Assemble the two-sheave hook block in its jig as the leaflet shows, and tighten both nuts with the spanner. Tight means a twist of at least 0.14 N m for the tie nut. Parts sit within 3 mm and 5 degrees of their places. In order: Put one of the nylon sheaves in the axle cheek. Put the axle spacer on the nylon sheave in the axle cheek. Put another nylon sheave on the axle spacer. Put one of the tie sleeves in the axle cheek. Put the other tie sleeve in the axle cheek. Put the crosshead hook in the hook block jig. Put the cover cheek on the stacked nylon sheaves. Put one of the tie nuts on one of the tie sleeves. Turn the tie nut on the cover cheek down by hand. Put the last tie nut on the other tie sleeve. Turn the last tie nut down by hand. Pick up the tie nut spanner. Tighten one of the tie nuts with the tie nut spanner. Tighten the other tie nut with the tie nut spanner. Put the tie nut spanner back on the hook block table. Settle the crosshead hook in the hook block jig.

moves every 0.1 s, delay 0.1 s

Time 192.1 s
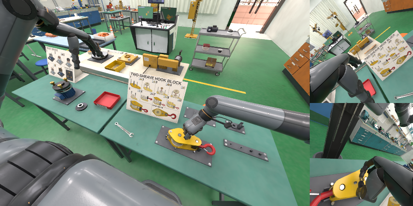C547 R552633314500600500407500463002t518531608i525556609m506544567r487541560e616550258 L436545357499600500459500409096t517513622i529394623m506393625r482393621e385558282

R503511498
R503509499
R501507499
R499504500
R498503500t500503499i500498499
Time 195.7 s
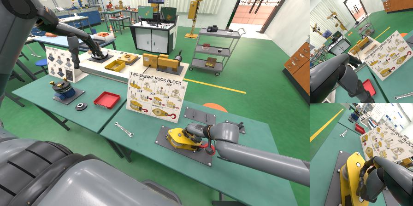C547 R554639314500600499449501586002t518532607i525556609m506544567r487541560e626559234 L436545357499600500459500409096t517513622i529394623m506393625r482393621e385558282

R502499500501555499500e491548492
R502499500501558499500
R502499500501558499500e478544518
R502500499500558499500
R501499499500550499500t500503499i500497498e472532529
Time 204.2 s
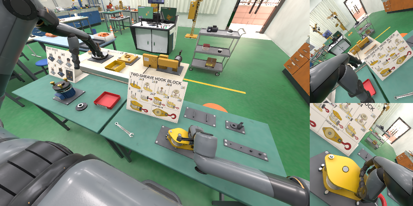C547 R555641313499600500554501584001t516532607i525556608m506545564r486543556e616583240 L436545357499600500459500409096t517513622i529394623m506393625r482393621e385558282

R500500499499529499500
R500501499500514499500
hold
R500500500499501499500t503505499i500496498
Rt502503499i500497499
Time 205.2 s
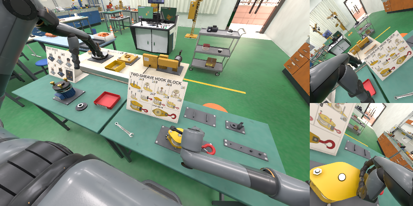C547 R555641312500600500571500571003t517531607i525557609m506545565r486543558e612587244 L436545357499600500459500409096t517513622i529394623m506393625r482393621e385558282

R500501501500476500500t500498500i500502500e517480491
R500501502500462500500t500497500i500502500
R500500502500449500500t500494501i501508500m500500502r500499501
R500500501500442500500t500492502i501510500m500499505r500499505e524456477
R499500500500442501500t501493501i501510500m500500506r500498506
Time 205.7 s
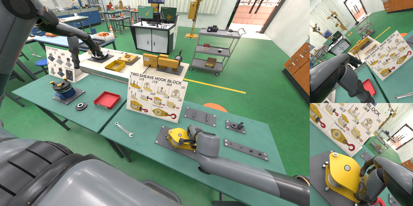C547 R554640313501600500503500600011t517526607i525564608m506545566r487542558e623571235 L436545357499600501459500409096t517513622i529394623m506393625r482393621e385558282

R499500500500444501500i501505500m500500506r500498506
R499501501500447501500i500500501m500500506r500499505e504449515
R500500502500460501500t500502500m500499505r500500504
R501500502500477501500i500499500
R500500500500485501500t500506499i500496499m500500499r500500499
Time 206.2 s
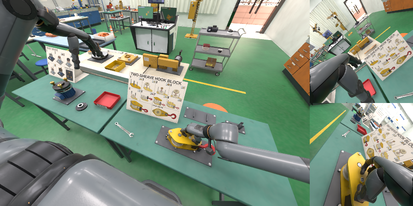C547 R554640314500600500430500572015t518524608i526567609m506544574r487540566e625549240 L436545357499600500459500409096t517513622i529394623m506393625r482393621e386558282

R500500499500487500500t500507498i500494498m500500497r500500497
R500500499499487500500
R500500500499487500500t499499501i500502501m500500502r500500502
R500500501500487500500e482468525
R501500501500487499500e484478521
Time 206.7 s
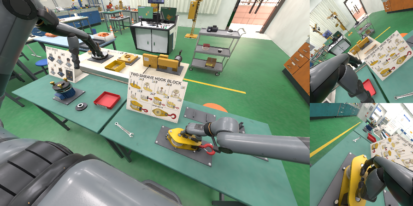C547 R553640314500600500415499553009t517528607i526564608m506544574r487540566e619534251 L436545357499600500459500409096t517513622i529394623m506393625r482393621e385558282

R501500500500486499500
R499501499499479500500
R499500498499471500500t500499500e506532498
R499500498499467501500
R498500500500461500500
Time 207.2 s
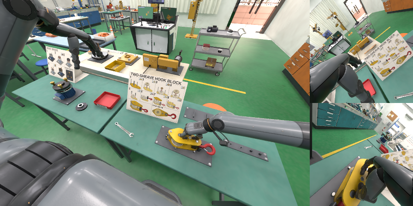C547 R553640314500600500401500513012t517527607i526566609m506544575r487540567e619543254 L436545357499600501459500409096t517513622i529394623m506393625r482393621e385558282

R498500500500451500500e486522524
R499500499500444500500
R499499499499442500500e470513536
R499500498499442499500
R500500498500441499500e467504531
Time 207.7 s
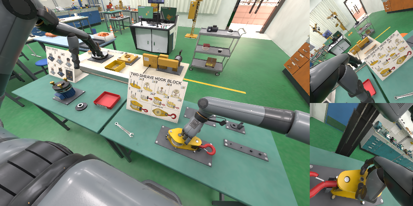C547 R552639313499600500435499424012t517526607i526566609m506544575r487540567e607552268 L436545357499600500459500409096t517513622i529394623m506393625r482393621e385558282

R500500498500441499500
R501500499500441499500e472499521
R502500499501442499500
R502500500501442499500e480491513
R502500500501449498500
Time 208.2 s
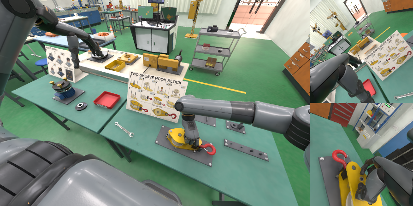C547 R552639312498600500536500407012t517526607i526566609m506544575r487540567e594551279 L436545357499600500459500409096t517513622i529394623m506393625r482393621e385558282

R502500500501464498500
R501500500501480499500
R501500500501492499500
hold
R500500500500500500500
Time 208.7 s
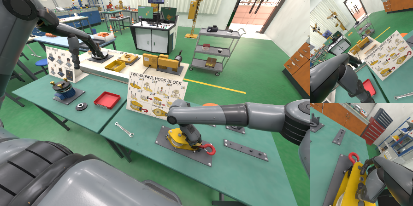C547 R553640312500600500566500425012t517526607i526566609m506544575r487540567e592549280 L436545357499600500459500409096t517513622i529394623m506393625r482393621e385558282

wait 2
R500500500500501500500t500505500i499495500
R500500500500502500500
R500500500500503500500i499495500
R501500500500503500500i499495500
R501500500500503500500t500501500i499495500
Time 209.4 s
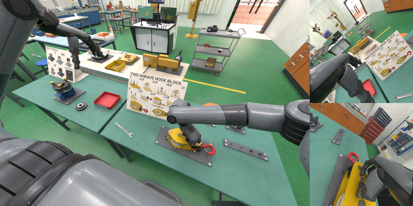C547 R553640312500600500564500423005t517531608i525561609m506544575r487540567e592550280 L436545357499600500459500409096t517513622i529394623m506393625r482393621e385558282

R500500500500505500500t500501500i499495500
R499500500500510500500t500498500i500499499
R499500500500518500500t501501499i500497498m500500499r500500499
R499500501500535500500t501503498i500496497m500500497r500500497e505504497
R499500501500550500500
